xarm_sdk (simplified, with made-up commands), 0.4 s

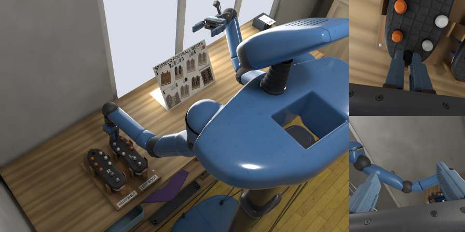R 565 -167 1445, -26 96 13, 93 29 -24, 94. L 600 337 942, 0 0 -100, -24 97 0, 15. Base. Camera -356 683 2388, 49 -38 -79, -57 -82 4
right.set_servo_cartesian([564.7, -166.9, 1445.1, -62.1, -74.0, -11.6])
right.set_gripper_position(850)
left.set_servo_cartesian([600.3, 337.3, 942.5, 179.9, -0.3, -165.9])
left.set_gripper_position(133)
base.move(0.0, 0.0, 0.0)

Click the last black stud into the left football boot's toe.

left.set_servo_cartesian([601.1, 338.1, 930.0, 179.9, -0.3, -165.9])
left.set_gripper_position(4)
